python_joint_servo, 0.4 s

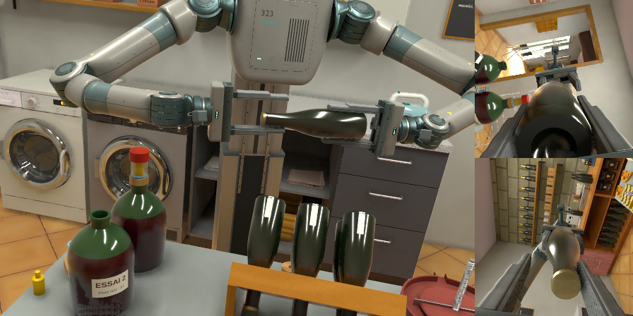R joints 35 55 -50 117 -33 40 6, 484 -78 484, 1 100 2, 0 2 -100, 65. L joints 58 55 -84 114 -5 33 -24, 489 44 466, -3 -100 2, -3 2 100, 69. Torso joints 924. Base. Camera 1408 -347 744, -91 18 -37, 15 98 9
right.servo_j([0.602, 0.960, -0.873, 2.044, -0.583, 0.691, 0.098])
right.gripper.move(0.065)
left.servo_j([1.017, 0.964, -1.464, 1.995, -0.096, 0.578, -0.421])
left.gripper.move(0.069)
torso.move(0.924)
base.move(0.000, 0.000, 0.000)

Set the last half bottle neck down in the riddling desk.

right.servo_j([0.555, 0.967, -0.831, 2.024, -0.541, 0.730, 0.047])
left.servo_j([1.007, 0.962, -1.448, 1.997, -0.082, 0.586, -0.432])
left.gripper.move(0.059)
